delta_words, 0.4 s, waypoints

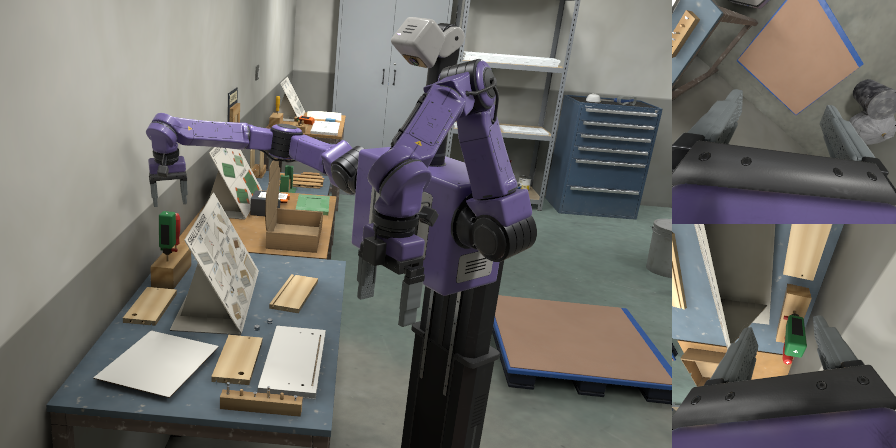R -427 572 1741, 1 98 19, -95 7 -30, 68. L 112 455 932, 0 100 0, 57 0 -82, 94. Base. Camera 878, 2 33 94, 100 -7 0

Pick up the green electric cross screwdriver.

R left 37 down 22 away 103 tipaway 3 cw 19 tipleft 4 L right 0
